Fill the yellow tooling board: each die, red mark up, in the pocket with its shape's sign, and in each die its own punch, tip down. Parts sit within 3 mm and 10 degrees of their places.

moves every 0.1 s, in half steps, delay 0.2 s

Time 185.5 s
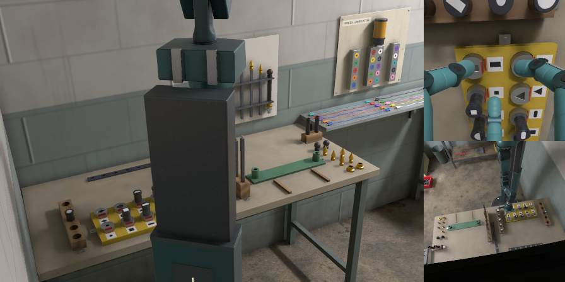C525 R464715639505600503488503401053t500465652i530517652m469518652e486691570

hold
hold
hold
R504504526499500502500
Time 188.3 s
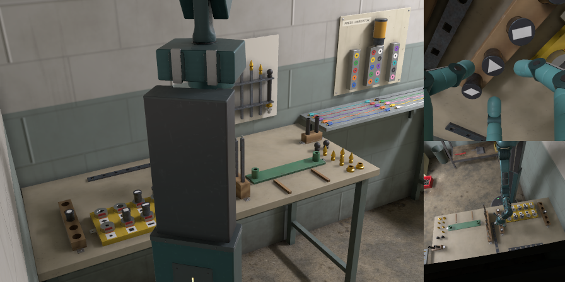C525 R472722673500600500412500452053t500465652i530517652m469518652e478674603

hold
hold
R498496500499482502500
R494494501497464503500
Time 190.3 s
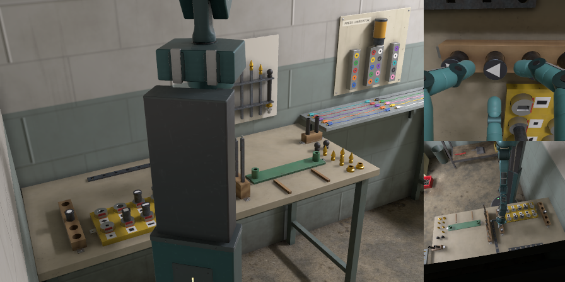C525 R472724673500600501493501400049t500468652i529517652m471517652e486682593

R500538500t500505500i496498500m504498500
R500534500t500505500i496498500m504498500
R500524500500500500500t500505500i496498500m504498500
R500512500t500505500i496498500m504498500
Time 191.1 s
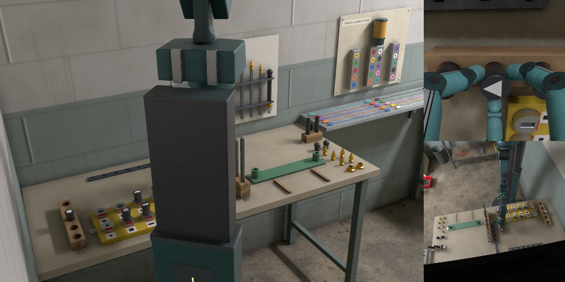C525 R472733673500600500493500400028t500479653i520512653m480511652e487683592

Rm504498500
Rt500511496i488493495m511494495
R500500500t500519492i478487488m519489488
Ri479488489
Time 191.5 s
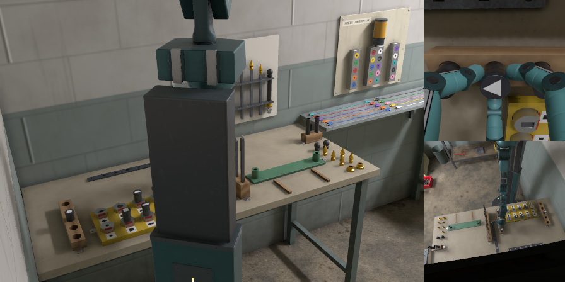C525 R472733673500600500493500400026t500478652i520512652m483510653e486683592

R500496500t500519491i478487487m520488487
R500490500
R500476500t500520491i476486486m521488487
R500466500t500522489i473485483m524486484
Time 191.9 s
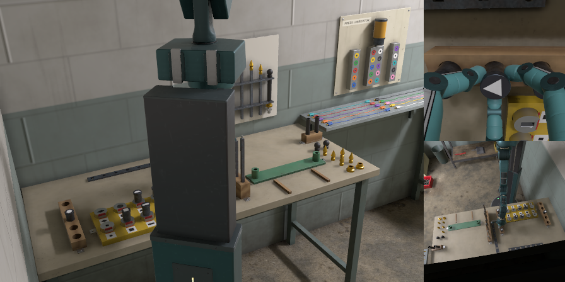C525 R472732673500600500493500400023t500480652i519511652m484509651e486683592

R498460499t500524487i470483480m527485481
R494460491t500525486i469483479m528484480
R481464472500500498500
R467472448
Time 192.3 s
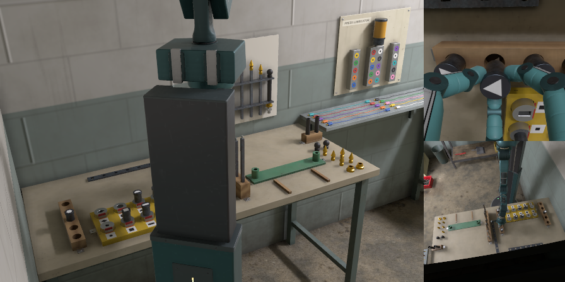C525 R471725672500600500493500400023t500481652i519511652m484509651e486683592

R456480424
R451488403500500498500
R450494392
R454498392
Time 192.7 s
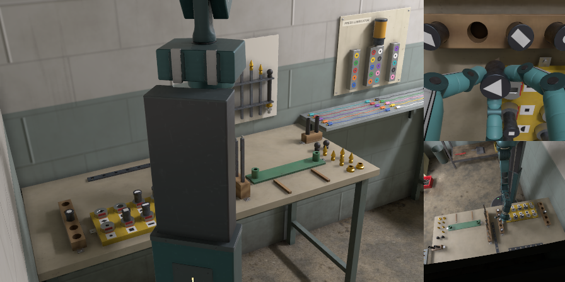C525 R461721653501600501493501400023t500481652i519511652m484509651e484687582

R456498391
R459498393498498500500
R463502396499496502500
R469508402499496502500
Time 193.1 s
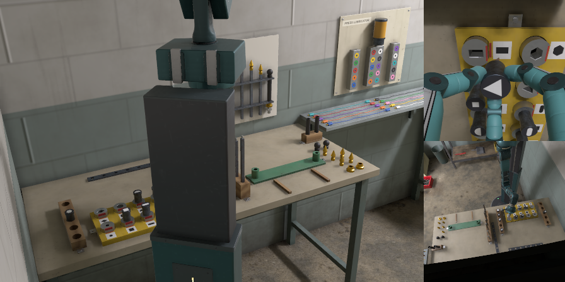C525 R452720630501600501494501400023t500481652i519511652m484509651e486691567

R478516425
R486522450498498500500i469483479m527485481
R492516475
hold
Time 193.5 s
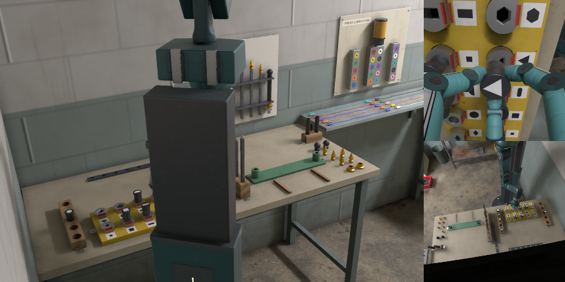C525 R448724616500600501496501400023t500481652i519511652m484509651e491693557

hold
Ri469483479
Ri469484479
R500500500501504498500i469484479
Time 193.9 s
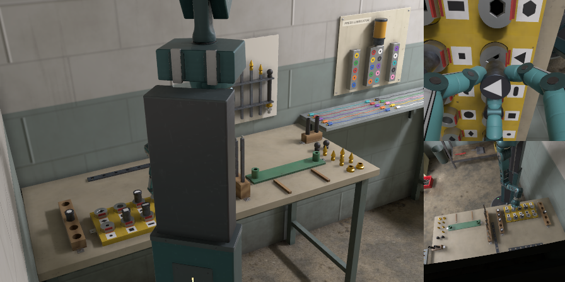C525 R447724615500600500496500400023t500481652i519511652m484509651e491693557

R500502500503508497500i469484479
R498504500501506498500i469484479m527485482
R500508500i469484479m527485482
R500512500i468484479m527485482
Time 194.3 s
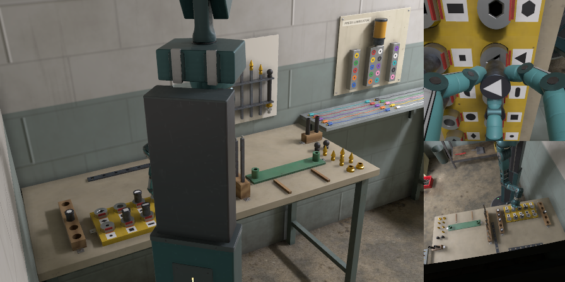C525 R447725615502600501492502400023t500481652i519511652m484509651e491693557

R501514498i468484479m527485482
R500518498i468484479m527485482
R500520500i468484479m527486482
R500512500i468484479m527486482
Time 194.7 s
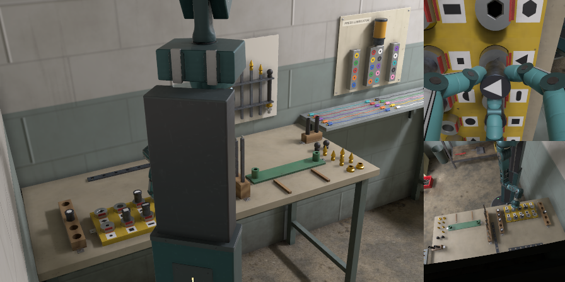C525 R447729615502600501492501400023t500481652i519511652m484509651e492693556

Ri468484479m527486482
Rt500526485i468484478m527486482
Ri468484478m527486482
R500500500t500520490i475488486m521489488
R500504500t500507497i491495496m508496496
R500506500t500499500i501500500m499500500
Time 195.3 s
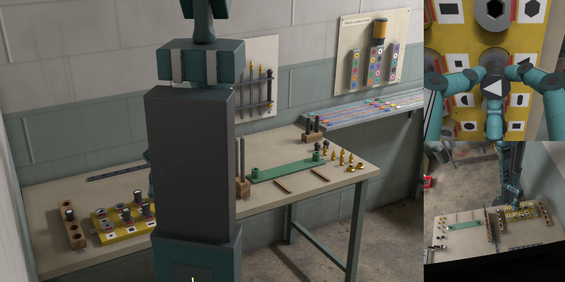C525 R447731615502600501492501400023t500481652i519511652m484509651e492693556

Rt500499500
Rt500498500i501501500m499501500
Rt500498500i501501500m499501500
Rt500494500i504503500m495503500
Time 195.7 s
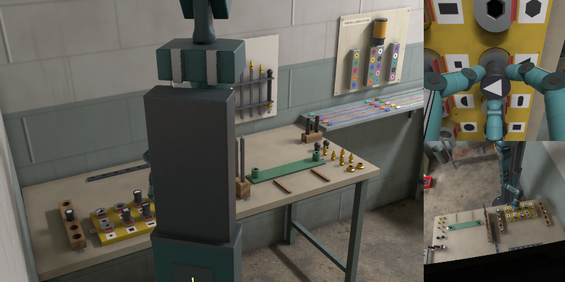C525 R447731615502600501492502400028t500478653i521512652m482510652e492693556

Rt500489500i510506500m489506500
R500496500t500489500m489506501
R500482500i506503500
R500466500500502500500
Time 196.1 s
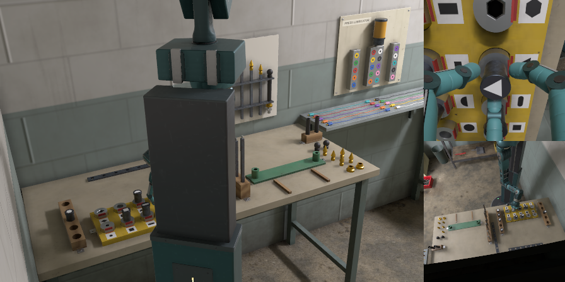C525 R447731615502600501492501400050t500467653i529517653m472516652e492693556

R500458502m498501500
R504458509500506500500
R516462533500524502500
R530472559499542502500
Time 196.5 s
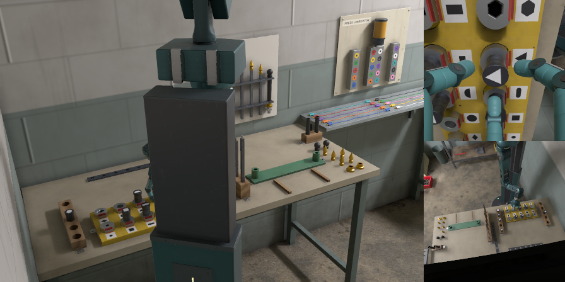C525 R447723616502600502490502401053t500465653i530517653m470517653e490693558

R548486583498560500500
R562498599498570499500
R571502603498572500500
R575502602500572500500
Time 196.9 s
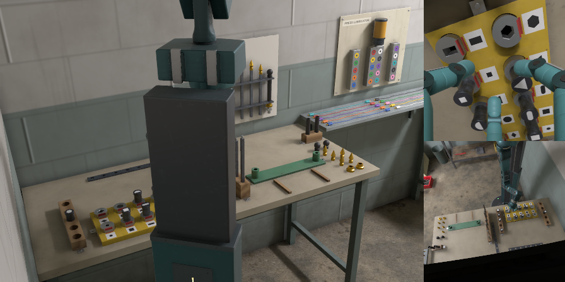C525 R459719635500600499444500417053t500465653i530517653m469518653e483690570

R576504595502570500500
R571504586501564498500
R556512565501550498500
R539518544502534500500
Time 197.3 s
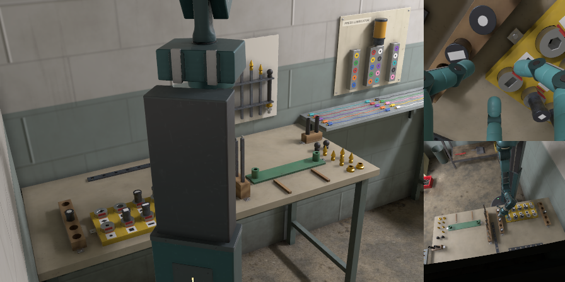C525 R475720655500600499411499454053t500465653i530517653m469518653e482684588

R520514522502516500500
hold
R500500498
hold
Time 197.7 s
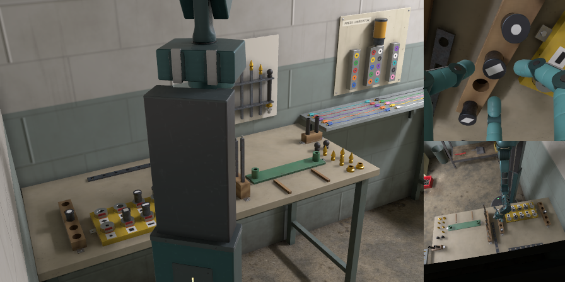C525 R478723660500600500407500464053t500465653i530517653m469518653e482682593

hold
hold
R500512500t500505500i496497500m505497500
R500526498
R500536498t500505500i496497500
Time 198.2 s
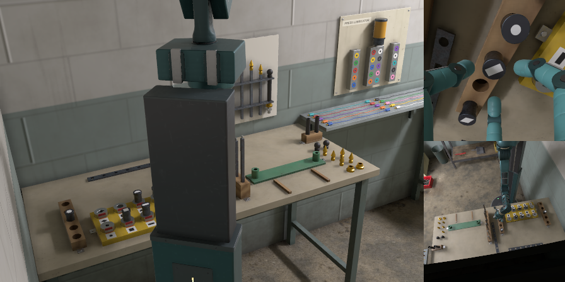C525 R478723659500600500407500464053t500465653i530517653m469518653e483682593

R500538500t500505500i496497500m505497500
R500532500t500505500i496497500m505497500
R500524500t500505500i496497500
R500512500t500505500i496497500m505497500
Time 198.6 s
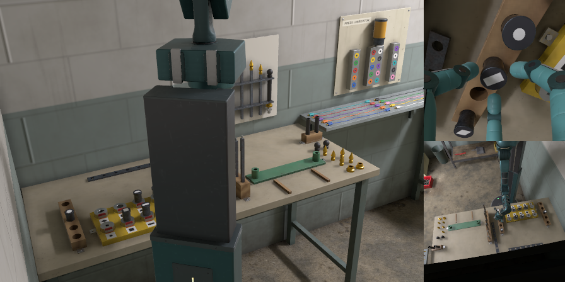C525 R478732659500600500407500464038t500473653i524514653m476514653e483683591

R500504498t500505500i496497500m505497500
Rt500505500i496497500m505497500
Rt500499500i495497500m501500500
Ri495497500
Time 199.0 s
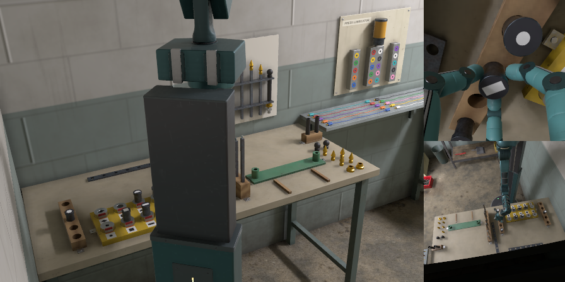C525 R478733659500600500407500464028t500478653i519511653m481511653e483683591

Rt500507497i493496497m508495496
Rt500518493i483490489m520488489
Rt500521490i478487485m525486485
hold
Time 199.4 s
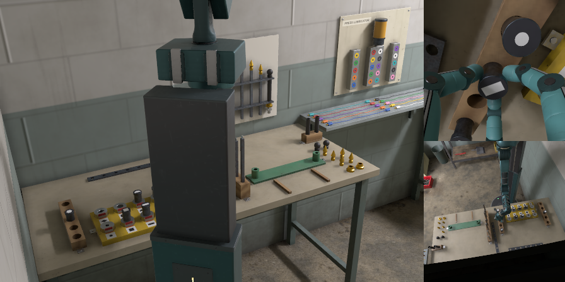C525 R478733659500600500407500464026t500478653i517510653m481511653e483683591

R500494500t500519491i479488487
R500488502
R500476502t500520490i478488486m525486484
R500462500t500522489i475486484m528484482
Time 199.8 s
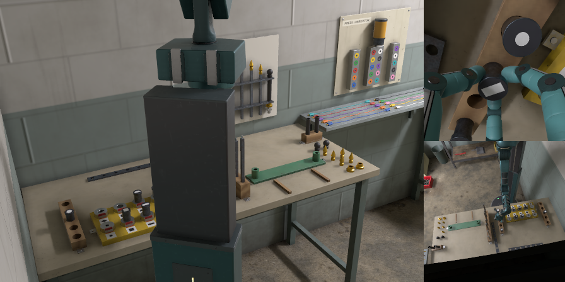C525 R478733659500600500407500464023t500479652i516509652m482510652e483683591

R495454497500496500500t500525487i473485481m531483479
R484456493500488500500t500526486i471484479m532482477
R457464481500468500500
R429472469500446500500i471484480
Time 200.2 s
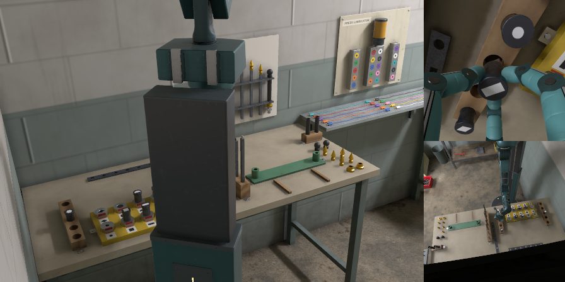C525 R477725659500600500408500462023t500479652i516509652m482510652e482682592

R412484459498432500500
R413498454498430500500
R431514459500444502500
R454524470500460502500
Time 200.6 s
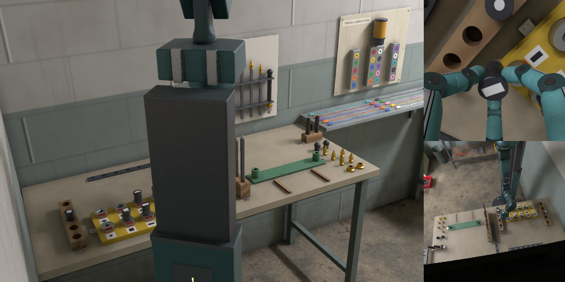C525 R462720652500600499431500427023t500479652i516509652m482510652e479685584

R476516485500478502500
hold
R500500500
hold
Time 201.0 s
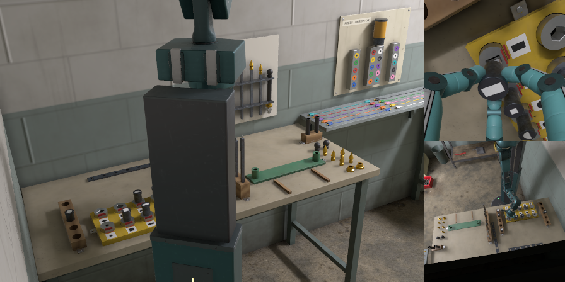C525 R453724646500600500452500412023t500479652i516509652m482510652e479687579

Ri472485480m532483477
Ri472485481m532483478
Ri472485481m532483478
R501502498502500501500i472485481m532483478
R503506497505500503500i471485481m533483478
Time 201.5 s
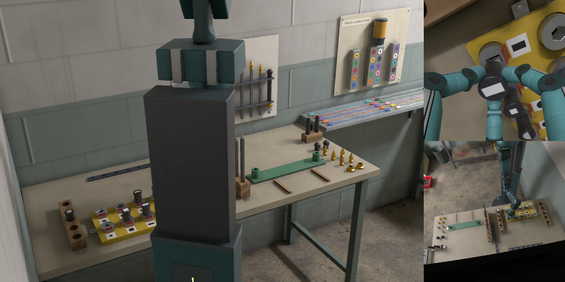C525 R453724646500600500452499412023t500479652i516509652m482510652e479687579

R501508498i472485481m533483478
R500510500i471485481m533483478
R500512500i471485481m533483478
R500516500i471485481m533483477
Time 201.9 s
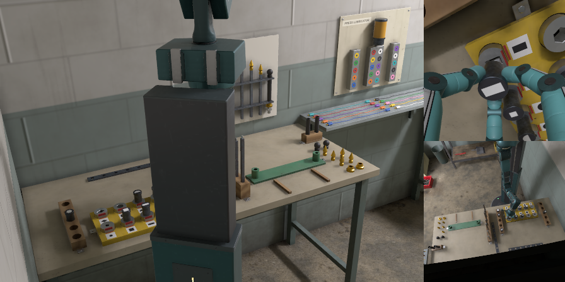C525 R453726646498600502452501412023t500479652i516509652m482510652e480688577

R500520498i471485481m533483477
R500516498i471485481m533483477
Ri471485481m533483477
R500500500i471486481m533483477
